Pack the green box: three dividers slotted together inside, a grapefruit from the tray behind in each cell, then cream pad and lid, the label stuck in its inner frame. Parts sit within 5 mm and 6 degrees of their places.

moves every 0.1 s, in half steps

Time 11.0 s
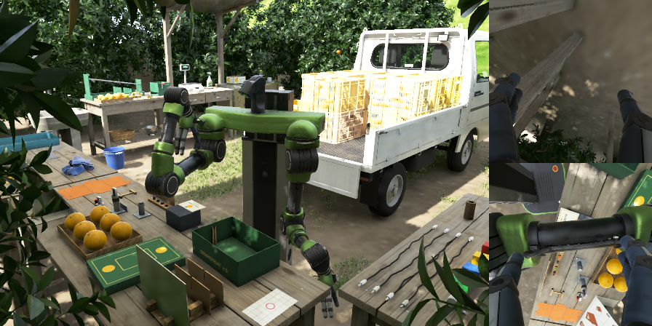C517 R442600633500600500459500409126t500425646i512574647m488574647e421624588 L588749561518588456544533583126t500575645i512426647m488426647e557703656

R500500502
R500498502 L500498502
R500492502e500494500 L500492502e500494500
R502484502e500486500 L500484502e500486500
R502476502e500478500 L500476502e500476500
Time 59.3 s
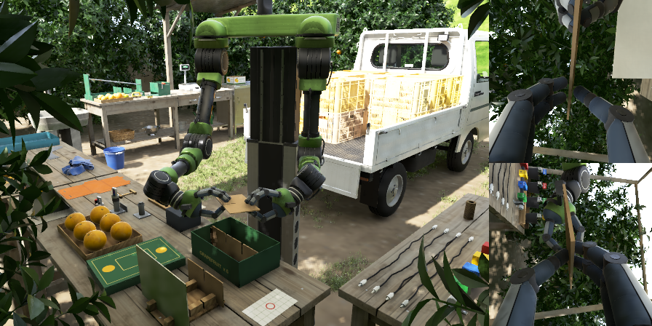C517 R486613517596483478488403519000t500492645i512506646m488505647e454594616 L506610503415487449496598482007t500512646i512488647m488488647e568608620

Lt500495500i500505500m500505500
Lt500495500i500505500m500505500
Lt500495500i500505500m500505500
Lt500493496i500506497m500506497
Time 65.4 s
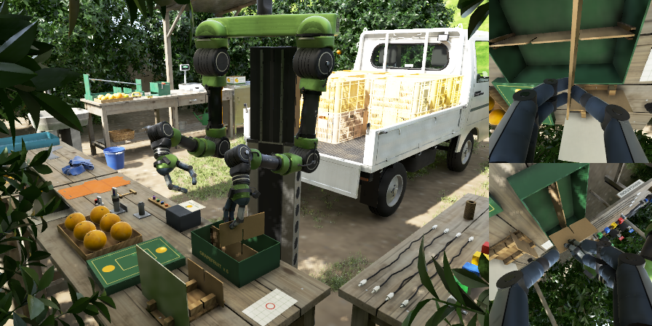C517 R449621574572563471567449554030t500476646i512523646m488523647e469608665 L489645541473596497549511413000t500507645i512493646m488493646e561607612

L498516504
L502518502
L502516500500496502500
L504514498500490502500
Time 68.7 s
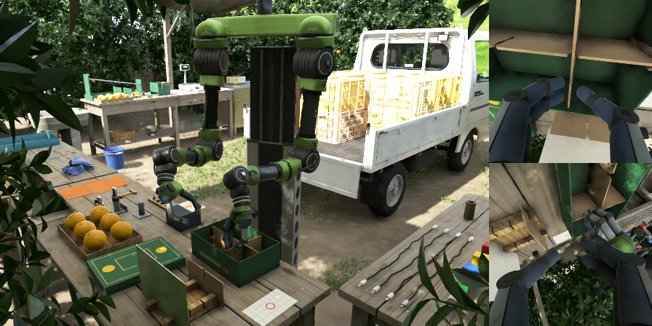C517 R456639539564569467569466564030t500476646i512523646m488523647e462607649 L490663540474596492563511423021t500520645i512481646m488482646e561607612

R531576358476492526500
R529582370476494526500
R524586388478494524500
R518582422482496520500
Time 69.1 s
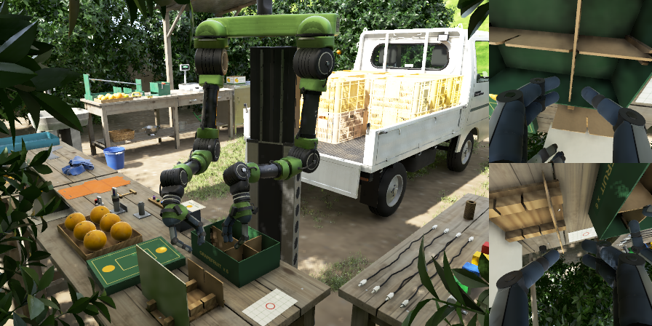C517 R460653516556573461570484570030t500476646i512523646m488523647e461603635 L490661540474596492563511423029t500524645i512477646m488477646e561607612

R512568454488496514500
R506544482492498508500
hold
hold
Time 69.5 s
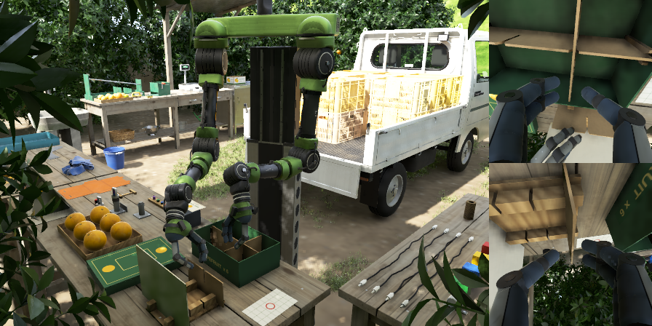C517 R462662510553574458569492572030t500476646i512523646m488523647e461602630 L490661540474596492563511423029t500524645i512477646m488477646e561607612

hold
hold
R502520504t500504500i500497501m500495500 Lt500501500i500499500m500499500
R502538506t500505500i500496501m500494500
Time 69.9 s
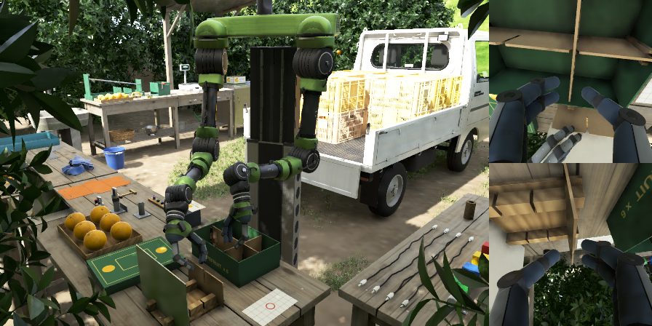C517 R462663510552574458569492572027t500478646i512522647m488521647e461602630 L490661540474596492563511423030t500524645i512477646m488477646e561607612

R504550508t500505500i500495500m500494500
R504544506t500505500i500494500m500494500
R504528506t500505500i500494500m500494500
Rt500505500i500494500m500494500
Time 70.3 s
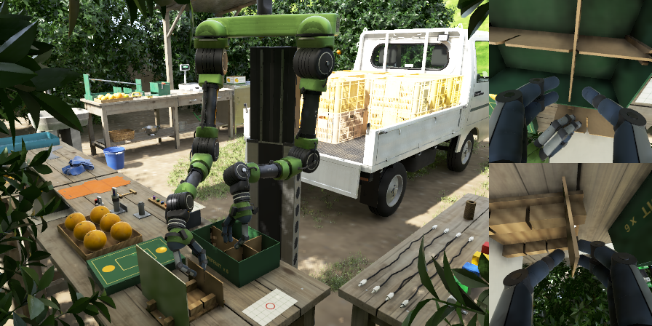C517 R462670511553574458569492572013t500484646i512515647m488514647e461601629 L490661540474596492563511423031t500525645i512476646m488476646e561607612

Rt500505500i500494500m500494500
Rt500505500i500494500m500494500
Rt500505500i500494500m500493500
Rt500505500i500494499m500494499
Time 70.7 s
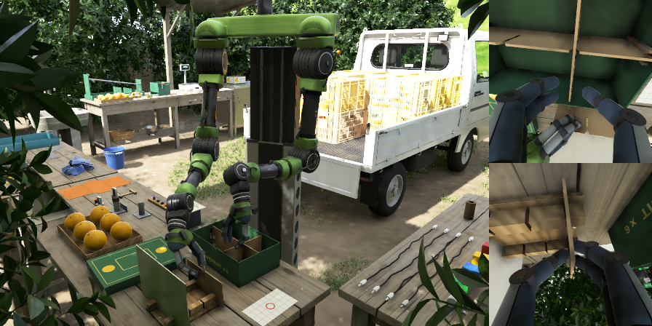C517 R462671511552574458569492572001t500490646i512509647m488507648e461601629 L490661540474596492563511423031t500525645i512476646m488476646e561607612

Rt500505500i500495499
R500494500t500507496i500494497m500493496
R500476500t500515492i500489495m500487494
R500452502t500520488i500484492m500482491
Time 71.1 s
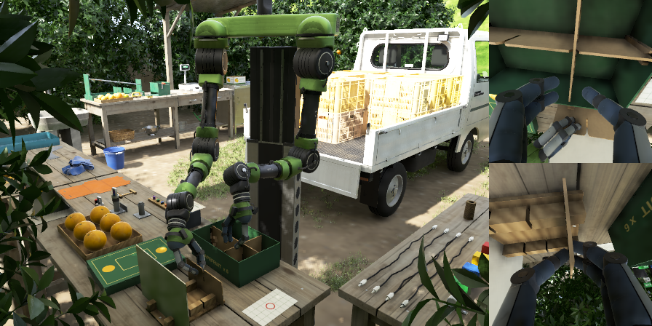C517 R462669511552574458569493572000t500492645i512507646m488506647e461601629 L490661540474596492563511423031t500525645i512476646m488476646e561607612

R502430502
R500420504502502496500
R494420512504504478500
R484424524508506458500 L498496502
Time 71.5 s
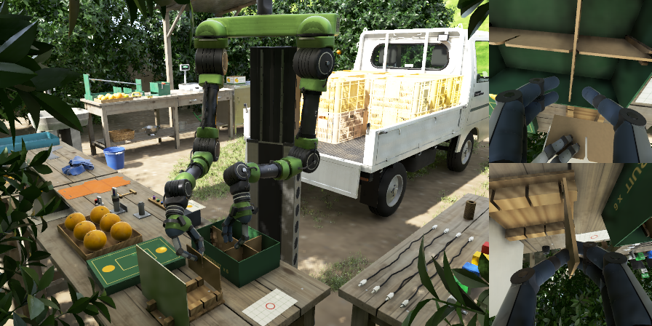C517 R462656512556571458570487571000t500492644i512507646m488506647e461603632 L491661540474596492563511423031t500525645i512476646m488476646e561607612

R474432540510506440500 L486478506500498508500
R468440552512508430500 L472456510502496518500
R462450562512508424500 L458426516506490534500
R460456570512508422500 L448404520512486548500
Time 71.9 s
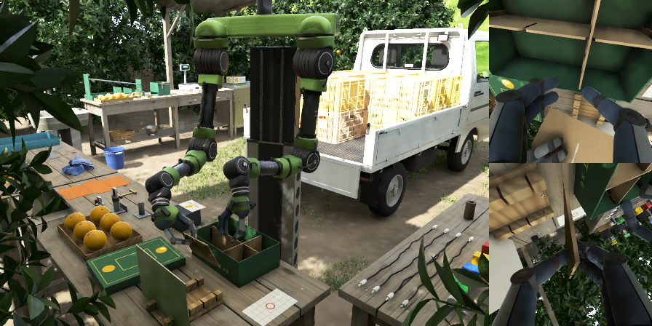C517 R457646520577548458562457565000t500492644i512507646m488506647e457603635 L485653541463593493563520425031t500525645i512476646m488476646e562607612

R458462574514508420500 L446392524514480560500
R458466576514508420500 L448392524516480568500
R458466578514510422500 L452398524516478570500
R456468582512510422500 L454402520516478572500
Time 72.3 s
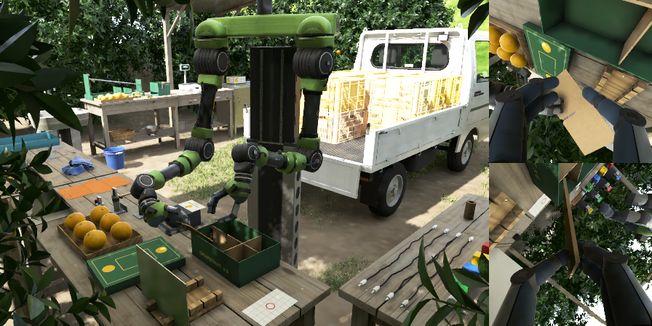C517 R450640533589513456539428558000t500492644i512507646m488506647e453604639 L476635545432573494559549436031t500525645i512476646m488476646e565608615

R456468586512510422500 L454408522518478572500
R454470590512508422500 L454414520518478572500
R452468594514508422500 L450422520516478572500
R448464598514508422500 L446428518516478570500
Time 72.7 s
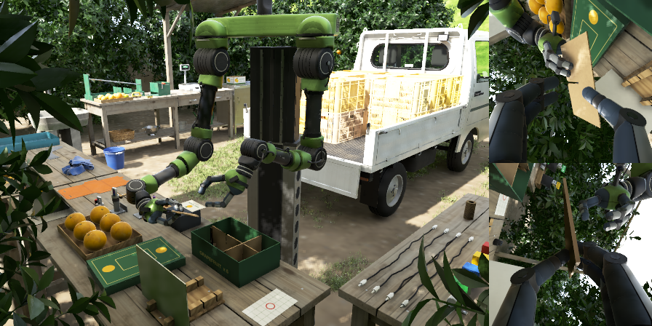C517 R441634547584477450506414550000t500492644i512507646m488506647e451605644 L467620548409541489541575448031t500525645i512476646m488476646e570608619

R446460604512508426500 L442440518516480568500
R448458604510508432500 L440452516514482562500
R456460590508506448500 L442472512512484550500
R468466570506504464500 L448486506508488538500
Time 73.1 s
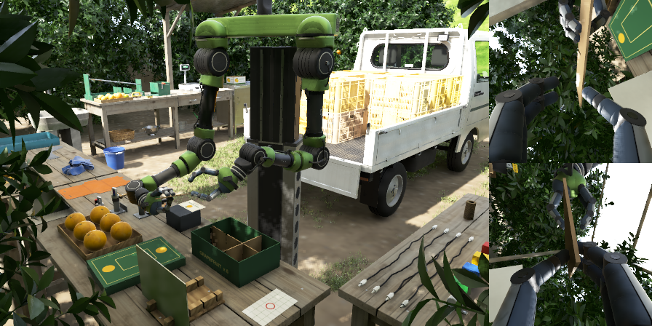C517 R432627563568452444476414545000t500492644i512507646m488506647e453606651 L456612550402510481518589458031t500525645i512476646m488476646e573608622

R480478542502502480500 L466496504
R492488520500500490500
hold
hold
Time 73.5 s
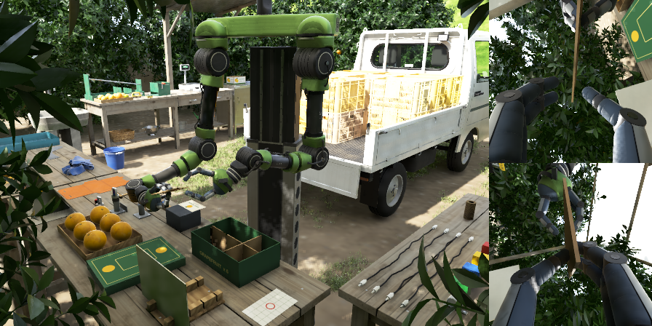C517 R430625567564448444471415545000t500492644i512507646m488506647e454607653 L453612550402504479512591459031t500525645i512476646m488476646e573608621

L502498502
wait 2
R502500500 L480506500502498500500t500497500i500504500m500503500
L462512500504496500500m500504500
L450516500506496500500t500496500i500504500m500504500
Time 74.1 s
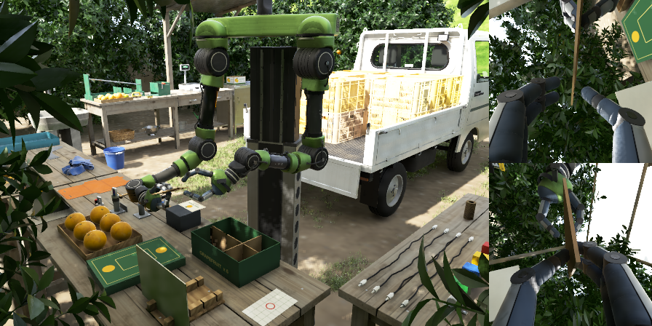C517 R431625567564448444471415545000t500492644i512507646m488506647e454606653 L450613550402504478513591460027t500523645i512479646m488478646e571608620

L454514500506496498500t500497500i500504500m500504500
L470508502t500497500i500504500m500504500
Lt500497500i500504500m500504500
Lt500497500i500504500m500504500
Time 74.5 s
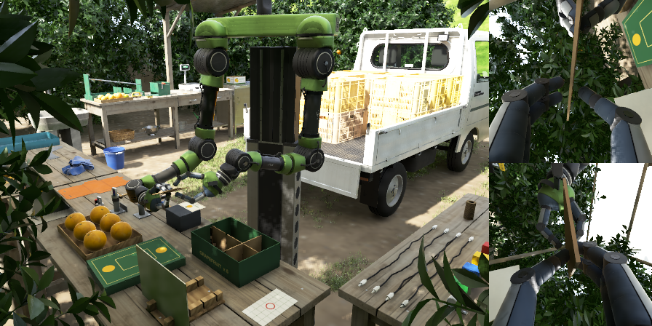C517 R430625567564448444471415545000t500492644i512507646m488506647e454606653 L444615549403506477514592463019t500519645i512483646m488483646e567608617

Lt500497500i500504500m500504500
Lt500497500i500504500m500504500
Lt500497500i500504500m500504500
Lt500497500i500505500m500504500
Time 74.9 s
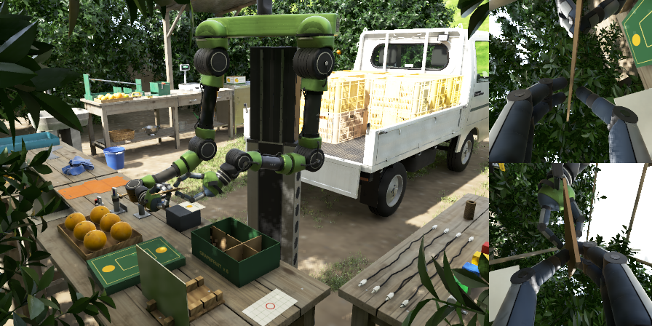C517 R431625567564448444471415545000t500492644i512507646m488506647e454606653 L444615550403506477514592463011t500515645i512488646m488488646e567608617

Lt500497500i500505500m500504500
Lt500497501i500505500m500504500
R502498502 Lt500497501i500505500m500504500
Lt500496500i500504500m500504500
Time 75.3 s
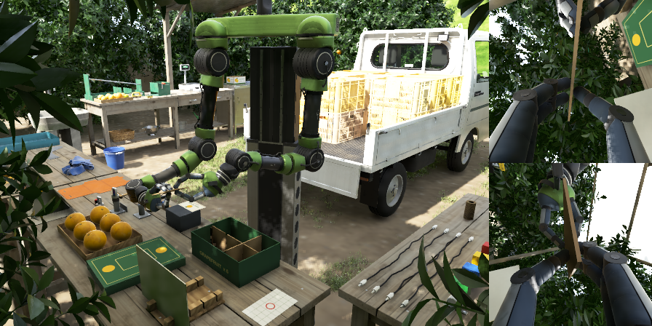C517 R431625567564448444471415545000t500492644i512507646m488506647e454606653 L444615549403506477514592463002t500512646i512493647m488492646e567608617

Lt500495500i500501500m500504500
Lt500493497i500506497m500504498
Lt500486493i500512494m500510495
Rt500509496i500492497m500491496 Lt500480488i500517491m500515492
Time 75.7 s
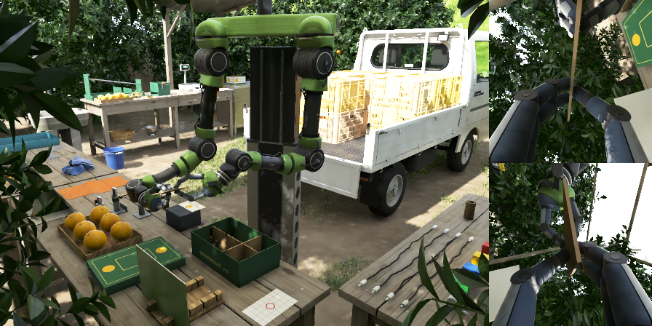C517 R431625567564448444471415545000t500492644i512507646m488506647e454606653 L444615549403506477514592463000t500509645i512494647m488494646e567608617

Rt500501500i500499500m500499500
Rt500499500i500502500m500501500 Li500518491m500515492
Rt500498500i500503500m500503500 Lt500482490
Rt500497499i500503499m500504499
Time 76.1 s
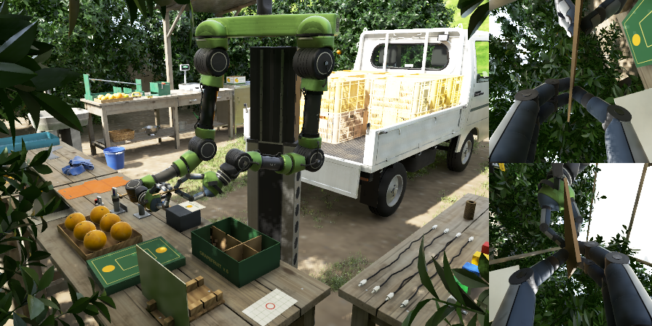C517 R430625567564448444471415545002t500489645i512509647m488508647e454606653 L444615549403506477514592463000t500509644i512494646m488495646e567608617

Rt500492500i500508500m500510500
Rt500486500i500513500m500515500
Rt500489501m500512500
hold
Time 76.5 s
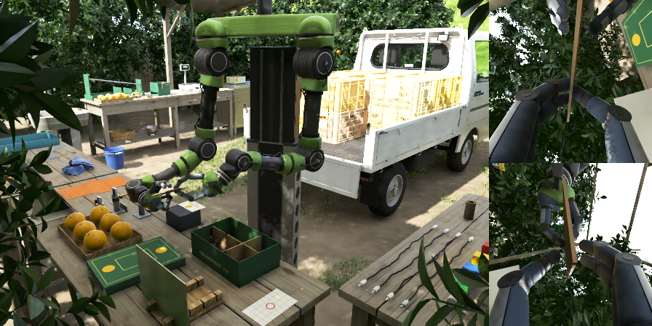C517 R430625567564448444471415545025t500478645i512520647m488520647e454606653 L444615549403506477514592463000t500509644i512495646m488495646e567608617

hold
hold
hold
R490502502
R466508500
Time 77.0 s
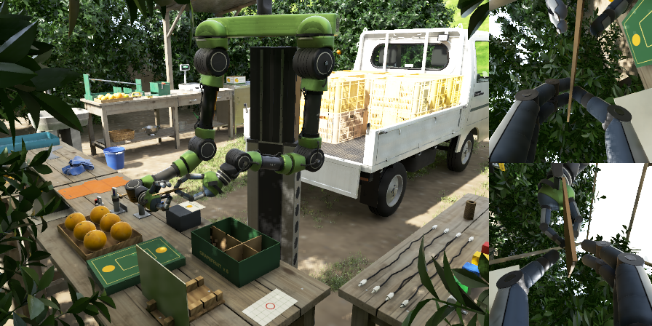C517 R430625567564448444471415545030t500476646i512523647m488523647e454606653 L444615549403506477514592463000t500509644i512495646m488495646e567608617

R448510500498498506500
R442510498496492516500
R454506498494486532500 L510506502498502496500
R472500500492478550500 L528518508496504486500
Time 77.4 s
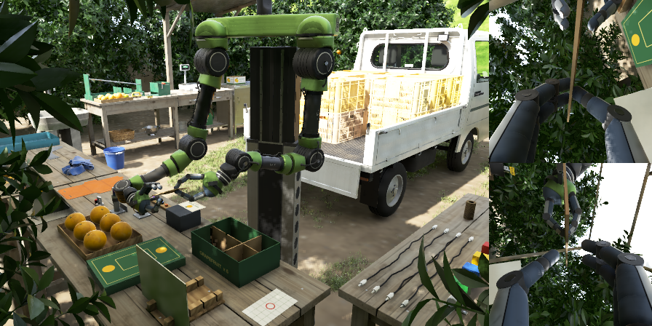C517 R421627566572454448477414545030t500476646i512523647m488523647e444604648 L444615549403507477515591462000t500509644i512495646m488495646e567608617

R492494500488472564500 L548528512492510470500
R508486502486468572500 L564532518490514456500
R518484502486468572500 L570532518486520444500
R522482502486468572500 L570532520486522436500
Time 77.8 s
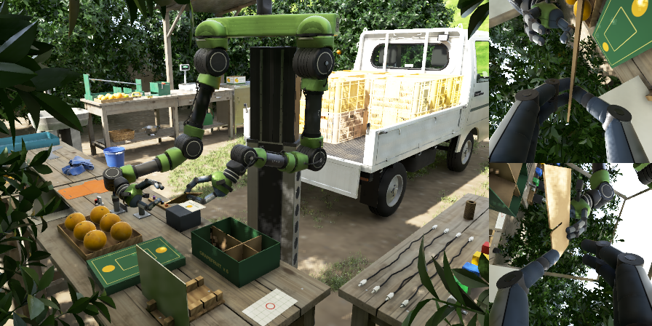C517 R422626567592484465504414551030t500476646i512523647m488523647e440602644 L454621552406530484534583455000t500509644i512495646m488495646e570608618

R526482502486468572500 L566530518484524432500
R528480502486468572500 L560528518484524430500
R532480502486468572500 L556528516484524430500
R536478502486468572500 L554528516484524430500
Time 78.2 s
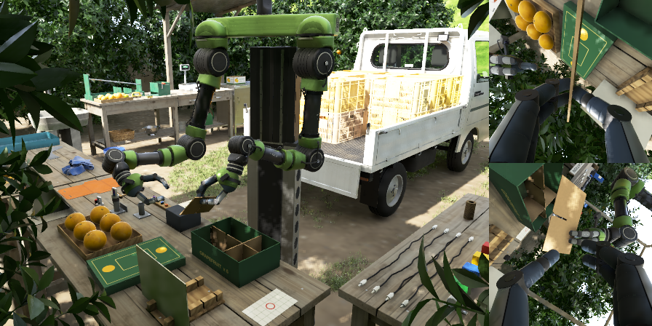C517 R426624567596522483528425560030t500476646i512523647m488523647e443603643 L464627555423563492555560442000t500509644i512495646m488495646e567608617

R538478504486468570500 L552530516484524430500
R540478506488470568500 L548534516484524430500
R536480506488474558500 L542542516484522432500
R532482504492480546500 L536548514486522436500
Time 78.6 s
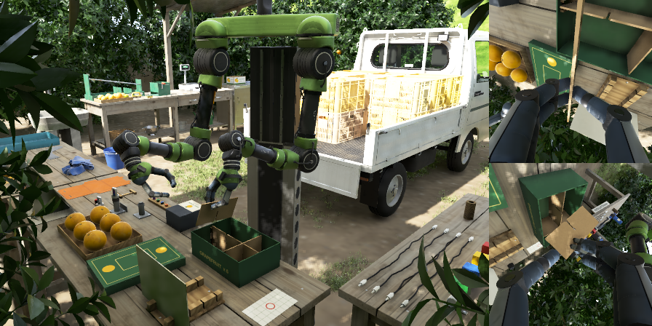C517 R432622568583555495542443571030t500476646i512523647m488523647e449604644 L473634558452587493564530430000t500509644i512495646m488495646e561607613

R524488504494486530500 L528552512488518446500
L518550508490514458500
L510542506494510474500
L504524502496504486500
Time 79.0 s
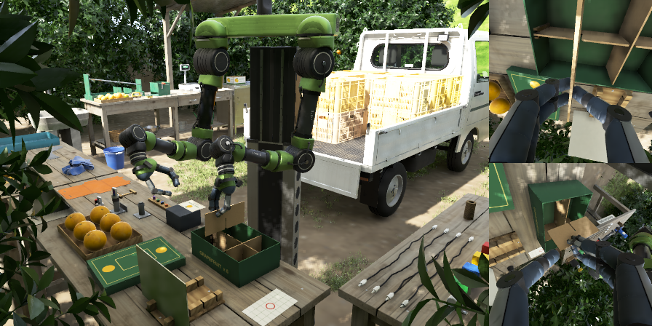C517 R434621569578563498544449574030t500476646i512523647m488523647e452605645 L476643559473596492563511423000t500509644i512495646m488495646e557607612

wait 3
Lt500482491
hold
R502498500
R504498500
hold
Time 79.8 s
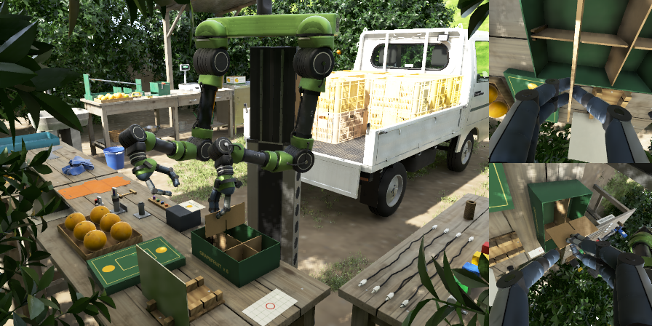C517 R434621569578563498544448574030t500476646i512523647m488523647e452605645 L476643559474596491563510423000t500509644i512495646m488495646e556607612

hold
hold
L502500504500506500500
L500502504500512500500
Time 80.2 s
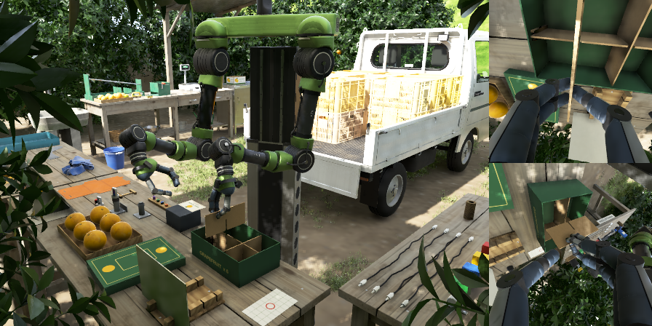C517 R434621569578563498544448574030t500476646i512523647m488523647e452605645 L476643559474596492562510423000t500509644i512495646m488495646e556607612

L500502506500516500500
L500502506500516500500
L500502506500516500500
L498502506500516500500
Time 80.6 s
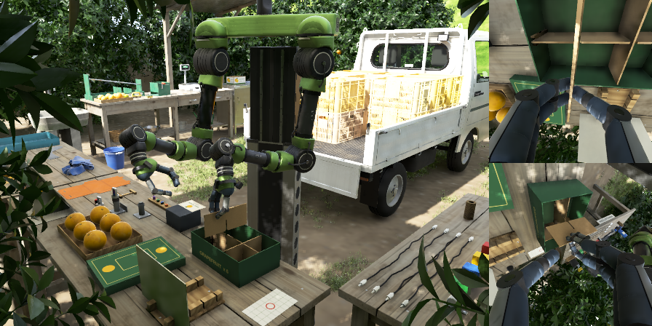C517 R434621569578563498544448574030t500476646i512523647m488523647e452605645 L476644560474596494556510418000t500509644i512495646m488495646e557607612

L498502506500516500500
L498504506500516500500
L500510504500512500500
L502516504
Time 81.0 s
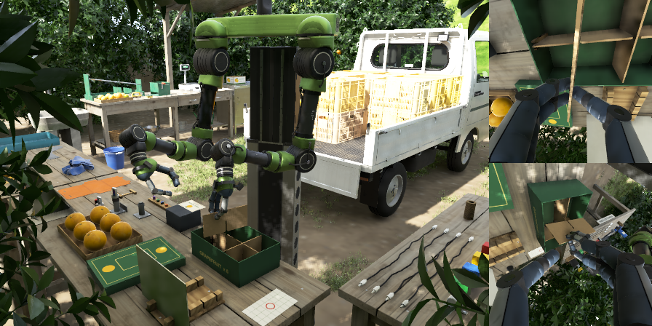C517 R434621569578563498544448574030t500476646i512523647m488523647e452605645 L475645560473596496548510413000t500509644i512495646m488495646e558607613

L502518502500500500500
L504518500500494500500
L504514498500490500500
L504512498500486500500
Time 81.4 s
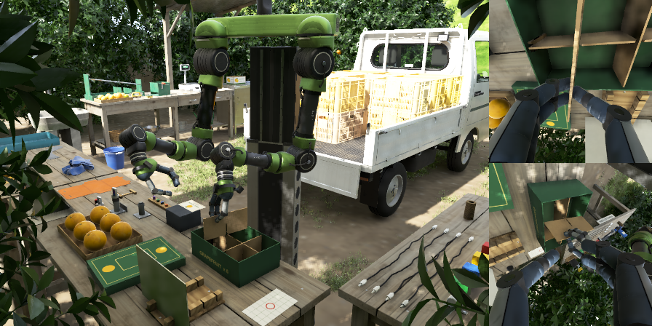C517 R434621569578563498544448574030t500476646i512523647m488523647e452605645 L475648560474596496551510414000t500509644i512495646m488495646e558607613

L506510498500486500500
L506510498500484500500
L506510498500486500500
L504510496500486500500
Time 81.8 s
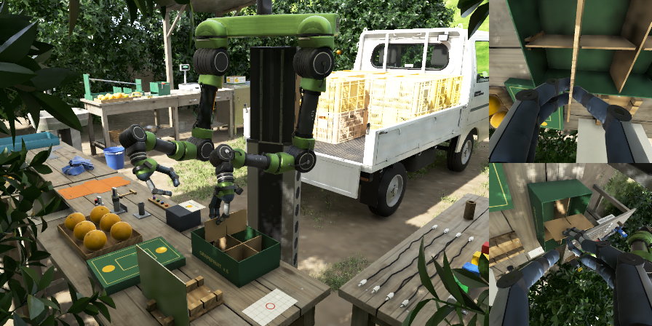C517 R434621569578563498544448574030t500476646i512523647m488523647e452605645 L476650560474596494558510419000t500509644i512495646m488495646e558607613

L504514498500486500500
L504520498500488500500t500483492i500518491
L504534500500492500500
L502546500
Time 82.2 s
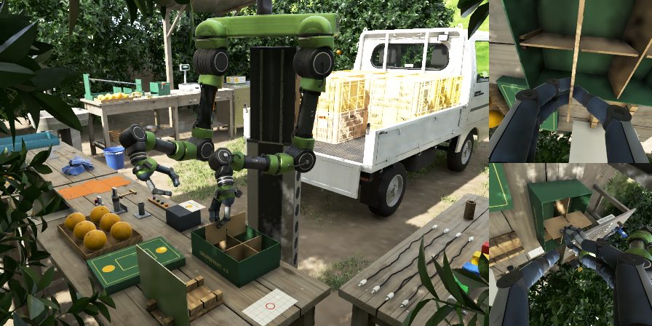C517 R434621569578563498544448574030t500476646i512523647m488523647e452605645 L476654559475596492563510423000t500509645i512495646m488495646e557607613

L504558502
L502560502
L502560502
L502554500
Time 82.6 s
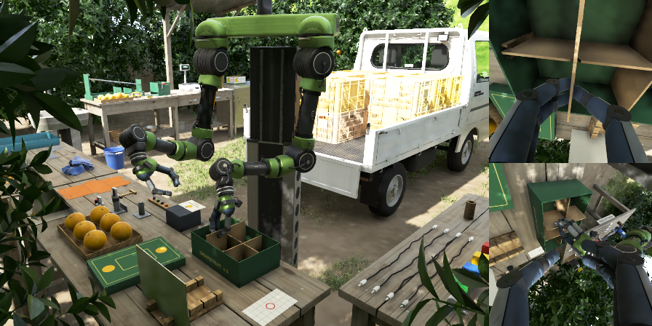C517 R434621569578563498544448574030t500476646i512523647m488523647e452605645 L476664559475596492563510423000t500509645i512495646m488495646e558607613

L502544500
L502532500
L502518502
hold
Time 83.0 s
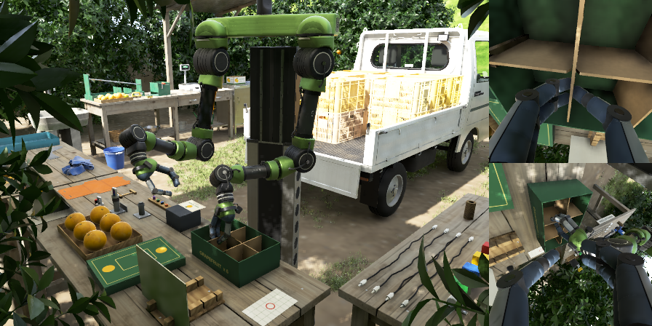C517 R434621569578563498544448574030t500476646i512523647m488523647e452605645 L476669559475596492563510423000t500509645i512495646m488495646e558607613

hold
hold
R480512508500502504500t500492500i500508500m500508500 Lt500491496i500509496m500508497
R456528518502506510500t500483500i500517500m500516500 Lt500501500i500501500m500501500
R422546532506512520500t500477500i500523500m500523500 Lt500501500i500499500m500499500
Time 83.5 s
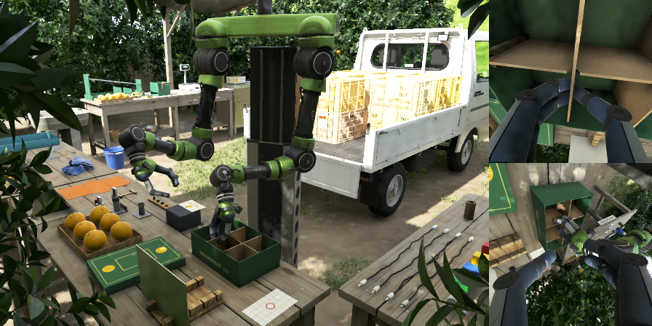C517 R432623570577564497545449573044t500468646i512530647m488530647e452605645 L476669559475596492563510423000t500510645i512495646m488494646e558607613

R398556544510518530500i500518500 L502498502t500502500i500497500m500497500
R378564552512522540500 L502478502t500503500i500496500m500496500
R370566557514526546500 L504452500500498500500t500508500i500489500m500490500
R368568559516530554500 L510428498500494500500t500513500i500485500m500486500
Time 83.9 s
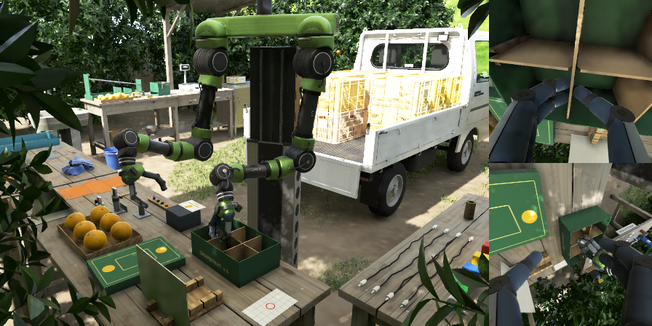C517 R412633577563578493562455564078t500452646i512547647m488547647e451605648 L476667559475596492563510423008t500515645i512490646m488489646e558607613

R368568559518532558500 L524422494500486500500t500509500
R370572559520536562500 L558432484500472500500
R374578554520536564500 L594450472500456500500
R386584548520536564500 L628472459500446500500
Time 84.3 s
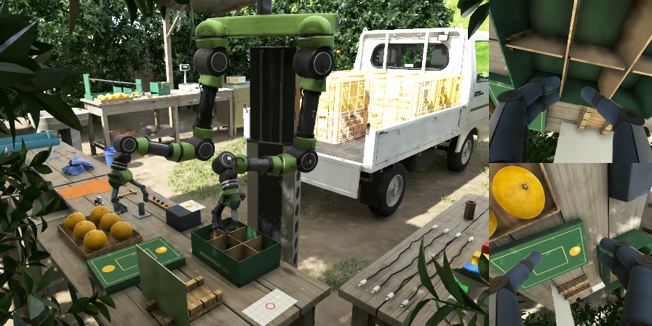C517 R390646586533594493585474545079t500451646i512547647m488547647e453606651 L483655557476596489573510432028t500523645i512478646m488478646e561607614

R402588542518532560500 L648488453500442500500
R432582530514526548500 L658502449500444500500
R460568518510518536500 L660508449500446498500
R484544508 L660514447500448498500
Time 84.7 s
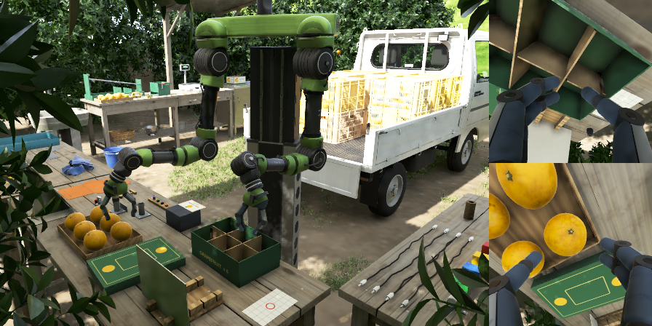C517 R375660592505600499595496529079t500451646i512547647m488547647e456607653 L508654548480596482590511459029t500524645i512477647m488478646e570608619

L660516449498450498500
L660520449498454498500
R502500500500500502500 L660518447498456498500
R502498500 L660518447500458498500
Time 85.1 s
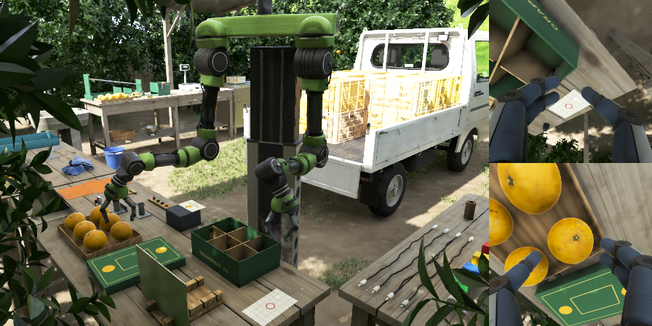C517 R374663592500600500596500528079t500451646i512547647m488547647e457607653 L534657540486596477598511485029t500524645i512477647m488478646e574607626

L658518447500460498500
L654516451498466498500
L642512453498472498500
L618508462498480498500
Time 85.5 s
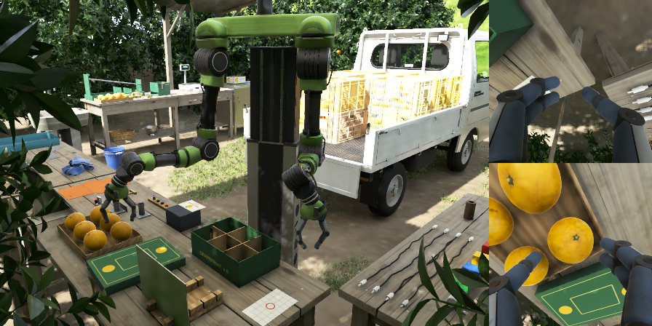C517 R375663592500600500596500528079t500451646i512547647m488547647e457607653 L560660531491596475599511505029t500524645i512477647m488478646e571607627

L588504472498486498500
L552502484
L524500492500496498500
L508500498
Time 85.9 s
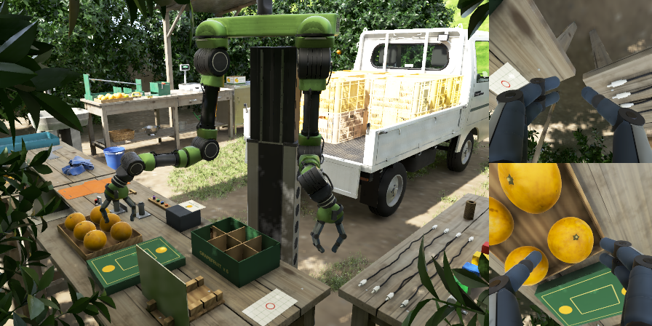C517 R375663592500600500596500528079t500451646i512547647m488547647e457607653 L571660528493596474599510511029t500524645i512477647m488478646e569607626

hold
hold
hold
hold
R502522502t500495500i500505500m500505500
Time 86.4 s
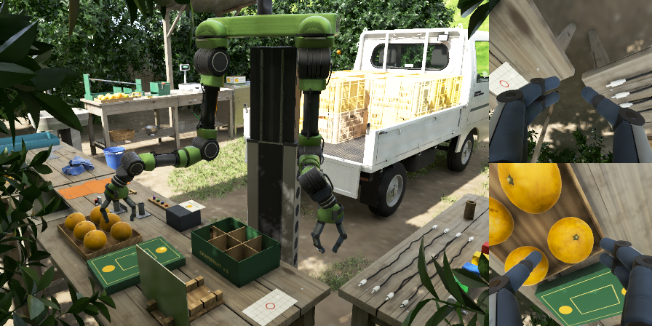C517 R375663592500600500596500528079t500451646i512547647m488547647e457607653 L571660527493596475599510512029t500524645i512477647m488478646e569607625

R502544502500502500500
R502560502
R502558502
R500540502
